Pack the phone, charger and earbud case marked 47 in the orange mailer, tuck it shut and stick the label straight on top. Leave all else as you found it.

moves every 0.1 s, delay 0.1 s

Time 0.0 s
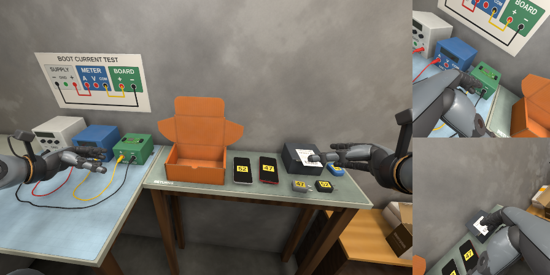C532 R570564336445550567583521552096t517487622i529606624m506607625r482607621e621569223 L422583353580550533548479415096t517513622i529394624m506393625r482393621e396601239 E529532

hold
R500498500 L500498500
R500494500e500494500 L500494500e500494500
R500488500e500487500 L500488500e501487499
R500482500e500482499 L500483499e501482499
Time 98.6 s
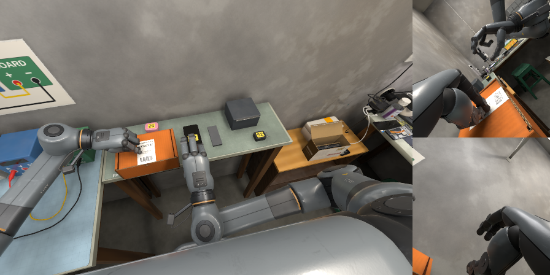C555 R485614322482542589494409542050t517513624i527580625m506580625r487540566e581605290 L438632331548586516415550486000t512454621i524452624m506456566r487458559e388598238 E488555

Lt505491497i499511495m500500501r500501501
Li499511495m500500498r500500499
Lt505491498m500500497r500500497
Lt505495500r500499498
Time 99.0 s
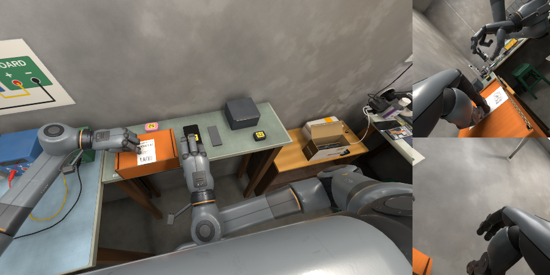C555 R485614322482542589494409542050t517513624i527580625m506580625r487540566e581605290 L439632331548586516415550486000t512453620i523454623m506456567r487459560e388598238 E488555

L501499500t505500501i500506498
L501495500t505499501i500504499m500500502r500500502
L503495491i500503499
L507497478t504504502i500497501m500500504r500501503e499501479
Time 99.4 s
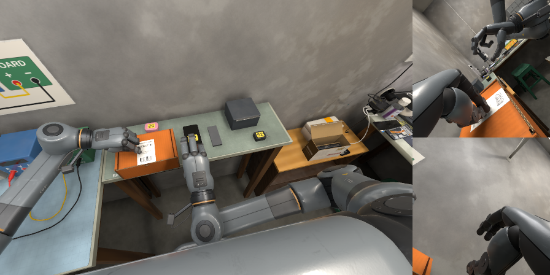C555 R485614322482542589494409542050t517513624i527580625m506580625r487540566e581605289 L439631330548586516414550486000t512455622i523453624m506456567r487458560e388597238 E488555

L506503478m500500505r500501504
L503509490m500500505r500501504
L500509499t504501501i500501500r500501504
L500507501t504501500i500502499
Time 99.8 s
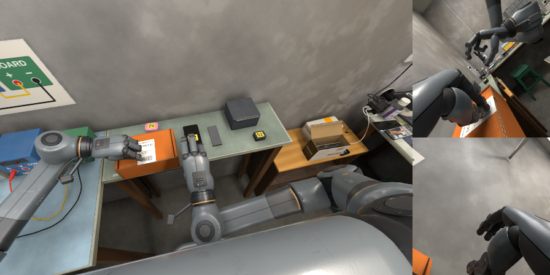C555 R485614322482542589494409542050t517513624i527580625m506580625r487540566e581605290 L441632324548586517415550487000t513453622i524450625m506456573r487460565e388598232 E488555

Lt504501501i500504499r500500501
L502506501t504495498i499511496m500500498r500499498
Lt504491496i499515493m500500497r500500497
Lt503498499i499508497m500500497r500500497
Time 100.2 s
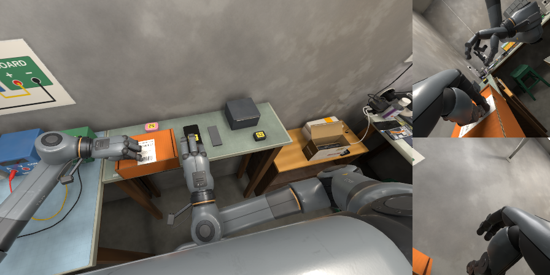C555 R485614322482542589494409542050t517513624i527580625m506580625r487540566e581605290 L441632324548586516415550486000t513451621i524451625m506456572r487459564e388598231 E488555

Lt505495498i499514494m500500497r500500497
Lt504500500i499508496m500500497r500500497
Lt504501501i499507497r500499498
L501504501t505500501r500499500
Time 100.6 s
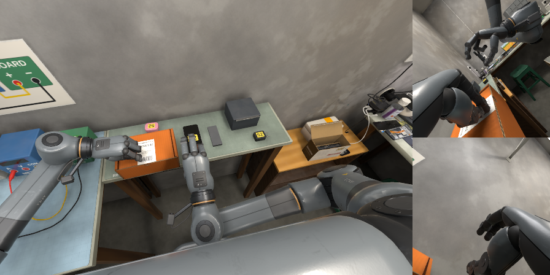C555 R485614322482542589494409542050t517513624i527580625m506580625r487540566e581605290 L441632324548586516415550486000t512452620i523453624m506455569r487459561e388598231 E488555

L501500501m500501500
L501494501t505499501i500504499m500501501r500500501
L512493504t505497500i499505498
L528496508t505500501i500501500
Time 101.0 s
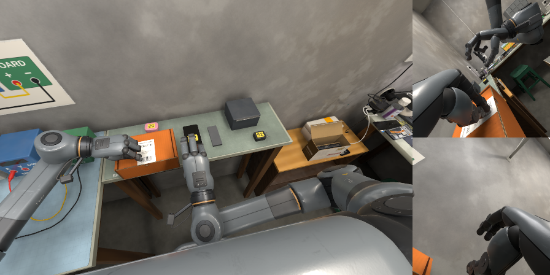C555 R485614322482542589494409542050t517513624i527580625m506580625r487540566e581605289 L441631324548586516414550486000t512454622i524453624m506456569r487459561e387598231 E488555

L527503506t504504501i500497501m500500502r500501502
L513509503m500500504r500501504
L502510501m500500504
L499507500t505497500i500505498m500500502
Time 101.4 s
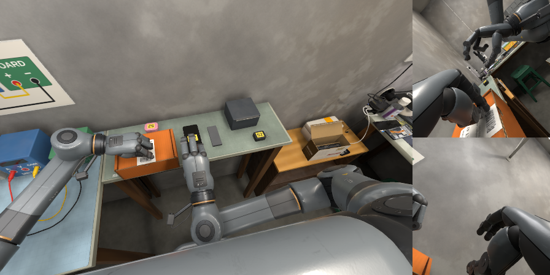C555 R484614322482542589494409542050t517513624i527580625m506580625r487540566e581605290 L450632326548586516414550486000t513454621i524451625m506456572r487460564e389600234 E488555

Lt505495499i499509496m500500498r500499498
Lt504497499i499507497m500500497r500500497
Lt503507502i500497501m500500498r500500498
Lm500500501r500500501
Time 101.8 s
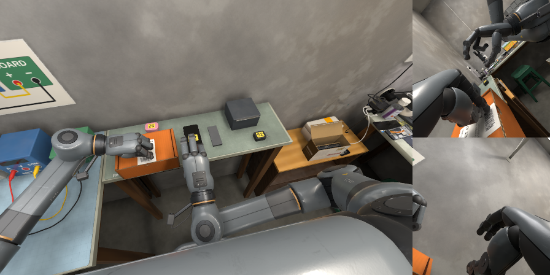C555 R485614322482542589494409542050t517513624i527580625m506580625r487540566e581605290 L450632326548586516415550486000t512452621i523453624m506456571r487459563e390600235 E488555

Lt504502502i500501500m500500502r500500503
Lt505493498i499512495m500500499r500499500
Lt505494499i499510496m500500497r500500497
Lt505499501i500506498r500500497
